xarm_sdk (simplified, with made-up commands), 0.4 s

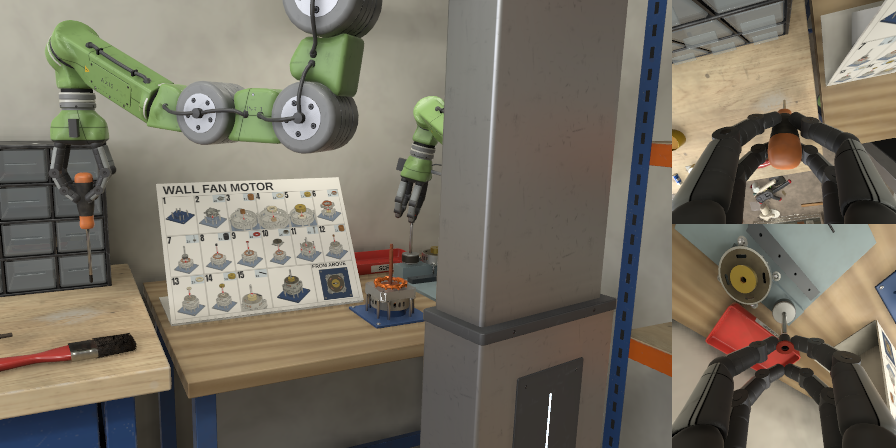R 498 -284 166, 17 13 -98, -59 80 0, 11, tips 18 -12 146, 18 15 146, -18 7 146, -18 -7 146. L 484 473 269, 0 0 -100, -38 -93 0, 7, tips 18 13 146, 18 -11 146, -18 -11 146, -18 12 146. Base. Camera -663 665 423, 83 -53 -19, -54 -84 1
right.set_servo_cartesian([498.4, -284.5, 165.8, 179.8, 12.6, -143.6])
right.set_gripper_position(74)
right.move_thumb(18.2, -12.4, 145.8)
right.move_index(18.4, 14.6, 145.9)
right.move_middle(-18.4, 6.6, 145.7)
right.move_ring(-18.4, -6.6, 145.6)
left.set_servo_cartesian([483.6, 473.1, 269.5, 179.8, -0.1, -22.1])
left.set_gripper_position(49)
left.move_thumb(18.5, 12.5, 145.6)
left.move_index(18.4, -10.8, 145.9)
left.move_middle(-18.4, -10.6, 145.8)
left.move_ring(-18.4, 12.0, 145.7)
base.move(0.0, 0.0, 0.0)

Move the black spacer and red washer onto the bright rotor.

right.set_servo_cartesian([498.7, -284.1, 149.3, 179.9, 12.7, -143.6])
right.set_gripper_position(0)
right.move_thumb(18.2, -9.8, 144.9)
right.move_index(18.4, 11.4, 144.8)
right.move_middle(-18.4, 4.5, 144.6)
right.move_ring(-18.4, -3.6, 144.0)
left.set_servo_cartesian([483.8, 473.2, 269.6, 179.8, -0.2, -22.1])
left.set_gripper_position(0)
left.move_thumb(17.0, 3.3, 141.6)
left.move_index(20.4, 7.0, 137.7)
left.move_middle(-16.4, 6.6, 137.7)
left.move_ring(-16.4, -9.1, 135.7)
base.move(-0.1, 0.0, 0.0)
